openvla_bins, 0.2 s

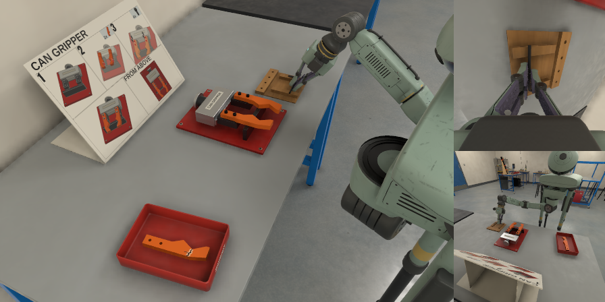R 220 -218 1176, -43 46 77, -80 -60 -9, 4. Base. Camera 712, -2 -70 -71

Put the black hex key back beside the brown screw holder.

128 128 128 128 128 128 40 128 128 128
